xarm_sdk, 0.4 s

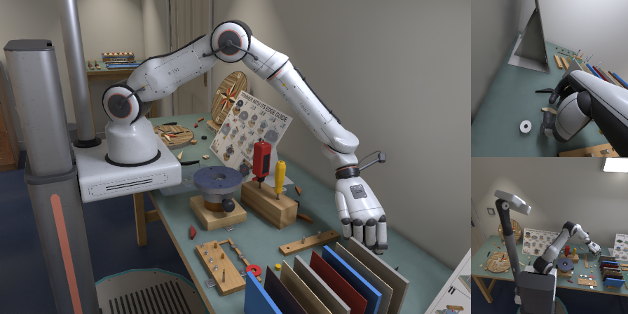R 569 -534 849, 15 -17 -97, -42 -90 9, 11, tips 25 44 155, 25 90 157, 9 61 105, -14 57 94, -31 55 84. Base. Camera -112 -1015 1434, 43 80 -41, 89 -45 4
arm.set_servo_cartesian([569.3, -534.0, 848.9, 174.7, -12.0, -24.0])
arm.set_gripper_position(67)
arm.move_thumb(24.5, 43.6, 154.8)
arm.move_index(25.1, 90.0, 157.1)
arm.move_middle(9.1, 61.5, 105.0)
arm.move_ring(-14.1, 56.9, 93.5)
arm.move_little(-30.7, 55.2, 84.3)
base.move(0.0, 0.0, 0.0)

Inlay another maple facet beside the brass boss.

arm.set_servo_cartesian([556.1, -543.2, 835.4, 175.5, -11.8, -24.1])
arm.set_gripper_position(69)
arm.move_index(25.1, 89.3, 156.9)
arm.move_middle(9.0, 61.6, 104.5)
arm.move_ring(-14.2, 56.9, 93.5)
arm.move_little(-30.1, 55.3, 84.0)
base.move(-0.1, 0.0, 0.0)
